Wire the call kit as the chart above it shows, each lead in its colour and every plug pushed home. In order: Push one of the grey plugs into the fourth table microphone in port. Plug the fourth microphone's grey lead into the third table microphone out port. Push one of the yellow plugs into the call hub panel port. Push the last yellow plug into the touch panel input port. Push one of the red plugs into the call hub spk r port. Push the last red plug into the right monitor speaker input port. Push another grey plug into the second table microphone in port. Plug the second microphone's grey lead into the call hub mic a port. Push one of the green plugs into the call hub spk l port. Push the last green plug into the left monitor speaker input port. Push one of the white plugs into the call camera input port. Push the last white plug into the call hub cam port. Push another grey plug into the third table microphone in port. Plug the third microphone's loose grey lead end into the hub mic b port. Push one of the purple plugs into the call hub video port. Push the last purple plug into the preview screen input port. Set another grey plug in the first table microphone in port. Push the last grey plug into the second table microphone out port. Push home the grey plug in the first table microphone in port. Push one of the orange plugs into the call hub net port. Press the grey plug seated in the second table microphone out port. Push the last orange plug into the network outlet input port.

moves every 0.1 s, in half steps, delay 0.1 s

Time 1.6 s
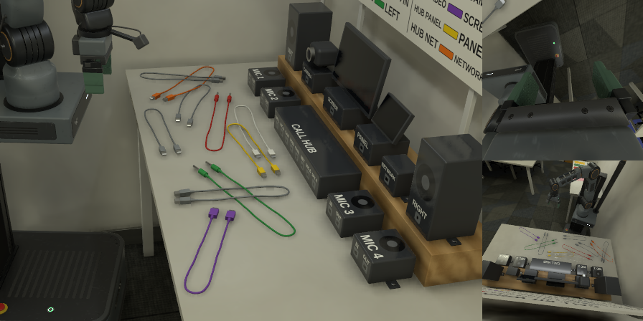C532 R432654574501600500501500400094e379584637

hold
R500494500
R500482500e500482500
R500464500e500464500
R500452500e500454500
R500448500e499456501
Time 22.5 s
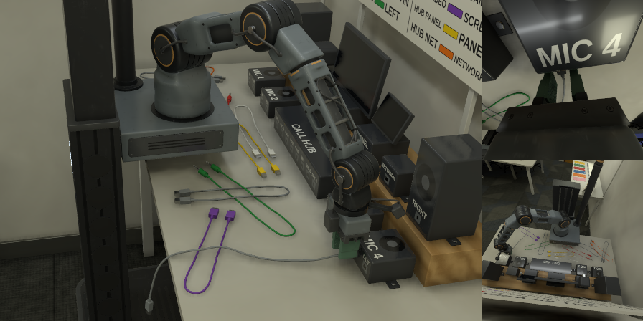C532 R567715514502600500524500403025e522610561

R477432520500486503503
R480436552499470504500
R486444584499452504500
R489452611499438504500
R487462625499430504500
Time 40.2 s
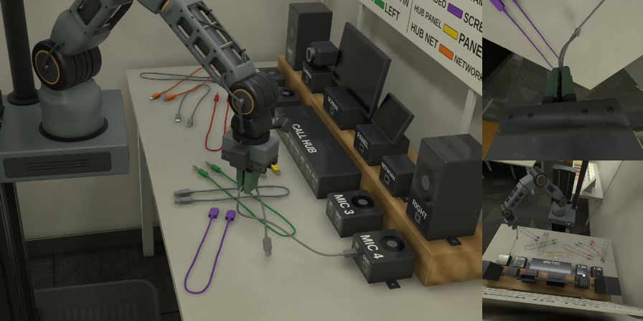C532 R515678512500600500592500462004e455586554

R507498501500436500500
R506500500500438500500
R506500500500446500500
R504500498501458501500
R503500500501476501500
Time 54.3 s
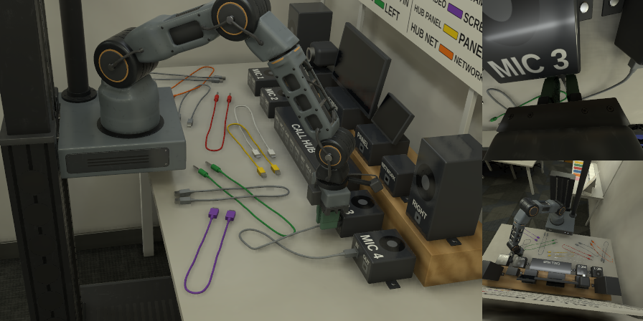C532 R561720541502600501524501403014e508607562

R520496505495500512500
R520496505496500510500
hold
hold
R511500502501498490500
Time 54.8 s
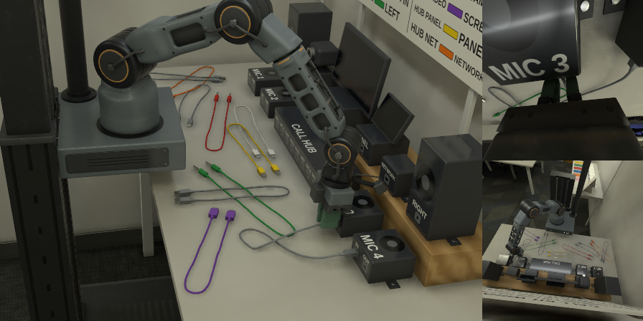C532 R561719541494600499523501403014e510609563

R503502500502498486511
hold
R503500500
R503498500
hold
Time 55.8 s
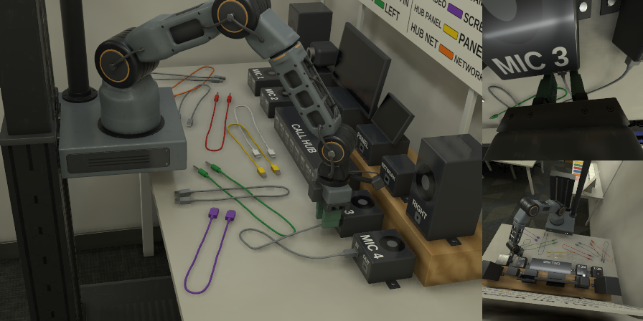C532 R561715541500600500524500403025e507604564

R470438519500514500503
R464450551501532501500
R466464585500550503500
R463472609500566503500
R458474621500572503500
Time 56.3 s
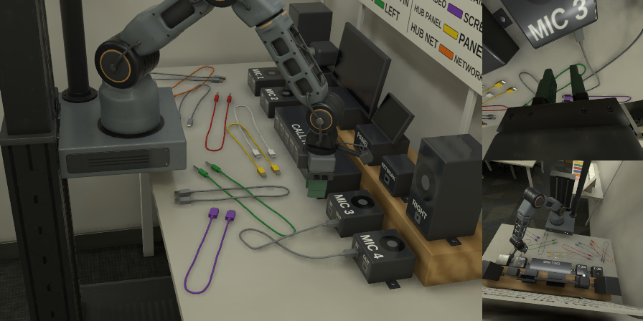C532 R551702559499600500483500402028e499590573

R455482627501576501500
R457494628500578500500
R457510628500578500500
R457524628500578500500
R461532621500572500500
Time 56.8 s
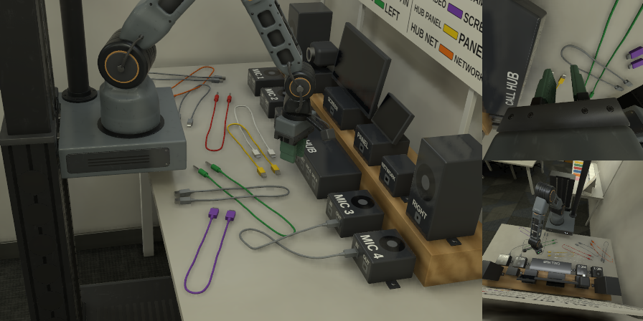C532 R540703589499600500428500430028e493583589

R464532608500564500500
R472526582501550499500
R482518556501534499500
R490510529500518500500
hold
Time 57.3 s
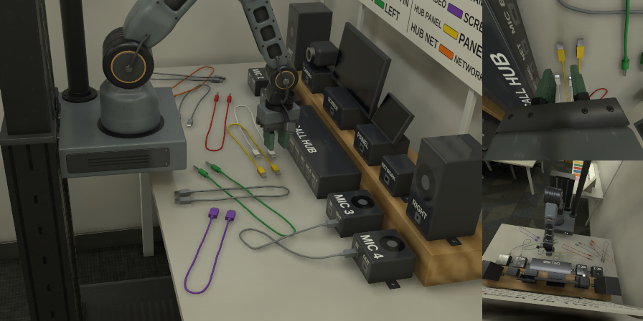C532 R534709608500600500407500463028e494585600

hold
hold
R502520504501502499497
R502540507501506499500
R499558507500506500500
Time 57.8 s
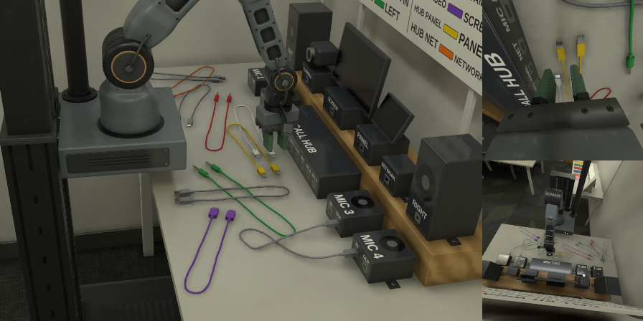C532 R534714609500600500406500466027e497587601

R500564506500506500500
R500556503
R501542501
R500520500
R500506500
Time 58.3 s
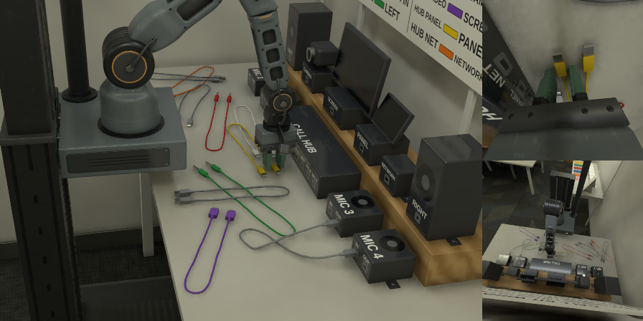C532 R534725609500600500405500468025e505596603

hold
R500500500500500500475
R500500500
hold
hold
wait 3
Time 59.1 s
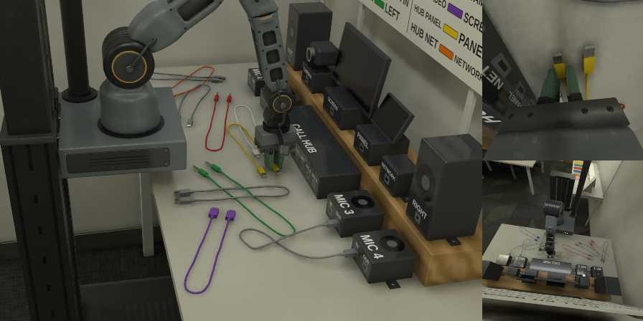C532 R534725609500600500405500468014e505596603

hold
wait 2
R500478500
R500456500
R500440500500496500500
R500440500500486500500
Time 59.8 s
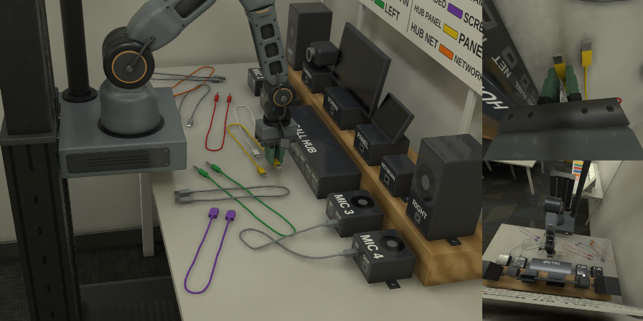C532 R534717609500600500406501467014e500590602

R500460500500464500500
R499488501500440500500
R499504501500420500500
R499508501500408500500
R499510501500404500500
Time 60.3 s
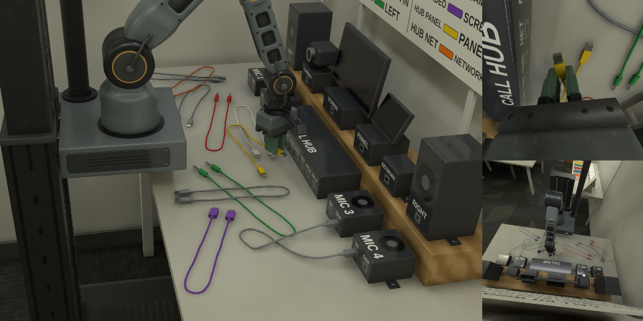C532 R533713610501600501438501421014e497587601

R500510503499406499500
R500510503499406499500
R499510501500410500500
R499508501500428500500
R500504500501452499500
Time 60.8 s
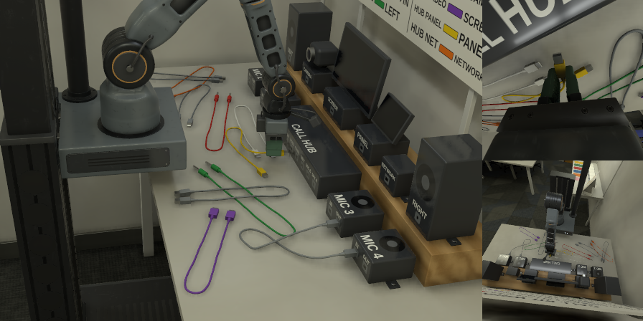C532 R533716610501600501512500401014e499589602

R500502500501474499500
R500500500
hold
hold
R513516504497500500500
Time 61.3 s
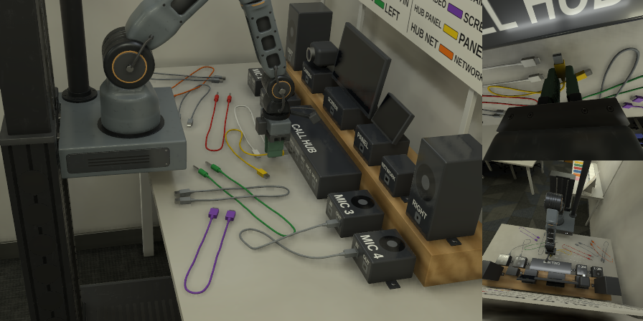C532 R533716610502600501524501403014e499589602

R524528506
R530524508
R529510507
R523502505
R519500503
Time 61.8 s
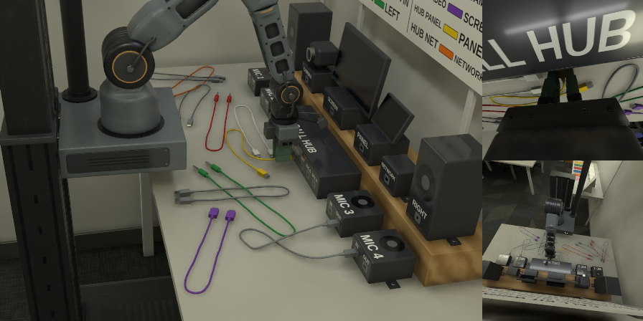C532 R540720612501600500524500403014e504594604

R511500502
hold
hold
hold
R511502502500500497500
R517502505503500494500
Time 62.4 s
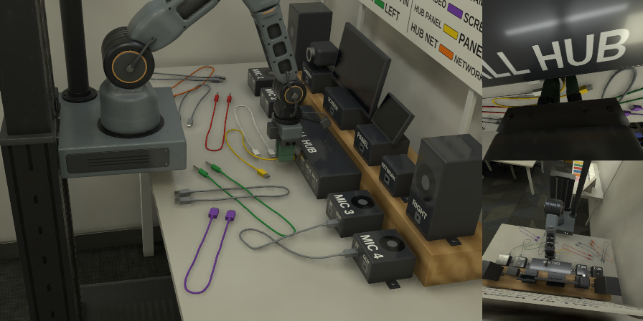C532 R541720612502600500524499403014e504595604

R522504506502500491500
R524502506
R527498506499500504500
R527494506496500513500
R520496505498500511500
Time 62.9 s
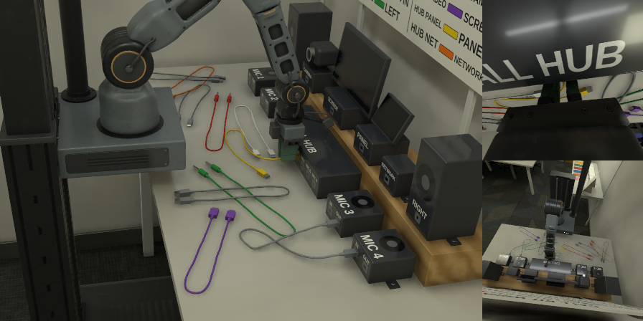C532 R542720613497600499524500403014e505596604

hold
hold
R509502502501500490500
R501504501502500486511
R500502500
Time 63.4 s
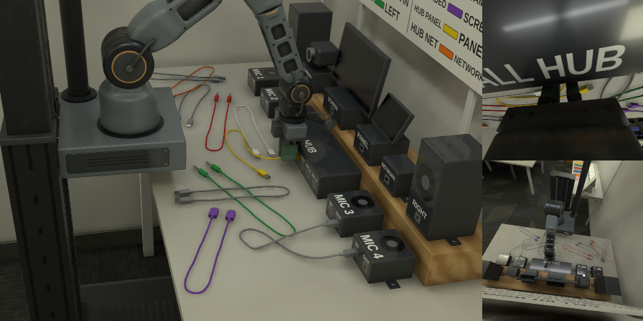C532 R543720613500600499523499403014e505596604

hold
R500500500501500499500
hold
hold
R500496500
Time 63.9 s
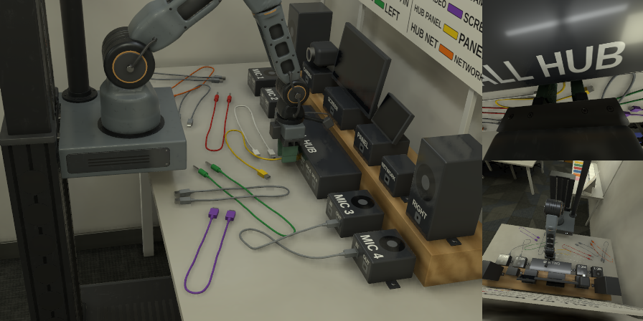C532 R543720613501600500524500403025e504595604

R499478499
R494458497
R481444494500506500500
R473444489500514500503
R468464482500538500500
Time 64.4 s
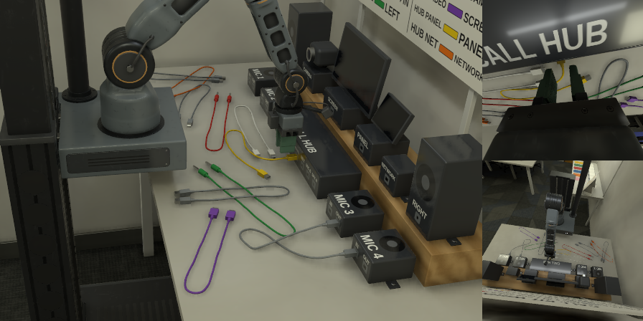C532 R539710612501600500519500402025e497587602

R469486475500562500500
R467498468499580501500
R463502464500588503500
R463502464501590501500
R467504468500586500500
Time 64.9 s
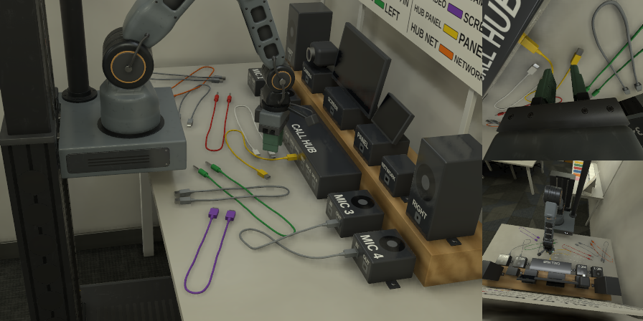C532 R530708603500600500452500412028e492583597

R475502474500568500500
R481502483500546500500
R491500492500522500500
R497500497
hold
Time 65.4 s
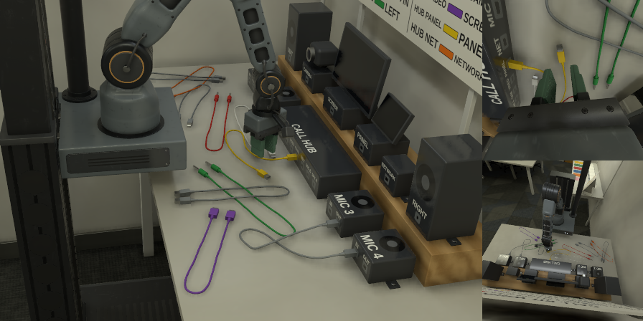C532 R526709599500600500423500436028e491582595

hold
R496520507499502501497
R492540515499504501500
R491558516500506500500
R492564512
R495558506
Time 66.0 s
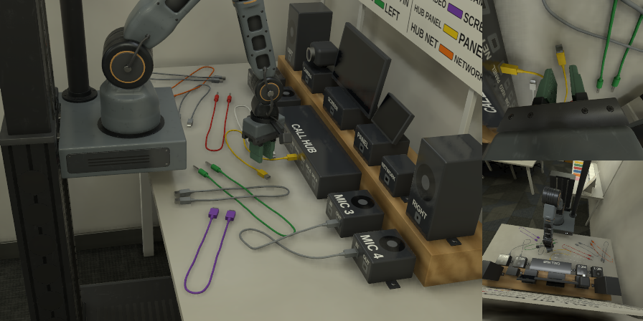C532 R525718602500600499422499438025e499589598

R497542503
R500522500
hold
hold
R500500500500502500475
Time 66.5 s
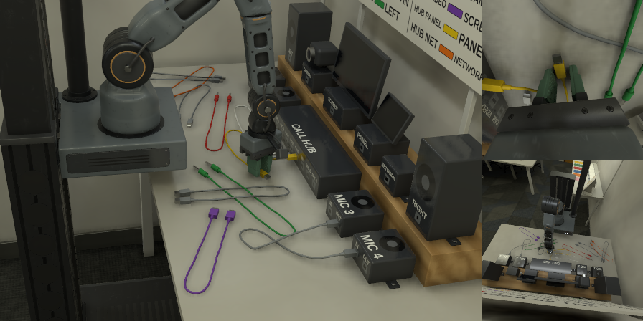C532 R524725602500600500422500438025e504593599

hold
hold
hold
hold
hold
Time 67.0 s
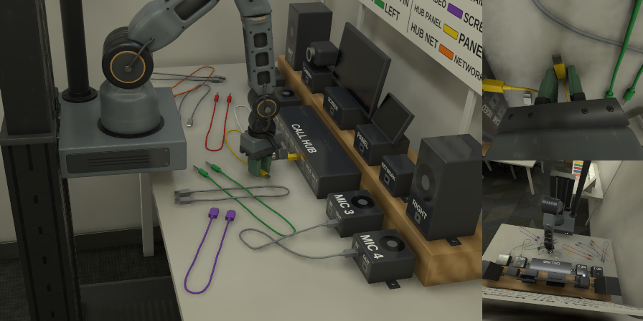C532 R524725602500600500421500439015e504593599

hold
hold
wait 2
R500478500
R500454500500498500500
R504430498500496500500
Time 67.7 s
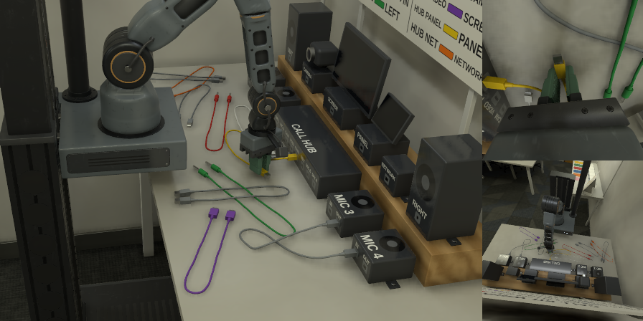C532 R524719602500600500422500438014e500590599

R514420496500490500500
R538414488500474500500
R561416480499456501500
R585432474499440501500
R602452468500428500500
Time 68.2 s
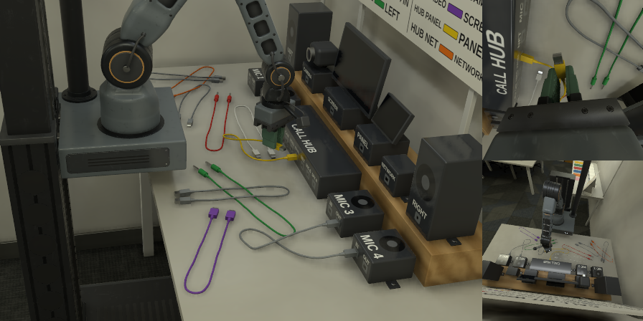C532 R536700599500600499443499418014e489580594

R614470463500418500500
R617484463500416500500
R607492468500422500500
R591496471500434500500
R567496480500450497500
